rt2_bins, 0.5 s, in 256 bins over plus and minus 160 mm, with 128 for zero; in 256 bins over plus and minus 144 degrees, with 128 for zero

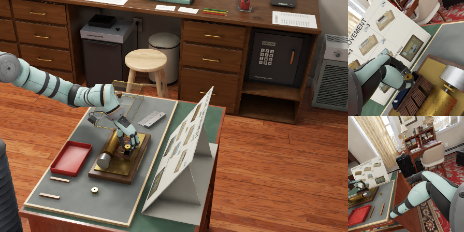R 411 -135 1013, -5 91 -41, 99 1 -11, 81, tips 13 -10 103, 18 89 104, 3 90 105. L 519 397 901, -1 0 -100, -99 -16 1, 15, tips 14 -25 104, 18 -53 105, 3 -52 106. Base. Camera 1328 -485 1894, -47 67 -58, 80 59 4

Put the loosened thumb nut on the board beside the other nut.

0 128 128 128 128 128 128 0 128 128 128 128 128 128 128 128 128 130 129 130 128 127 174 255 127 129 129 128 128 128 128 128 128 128 128 128
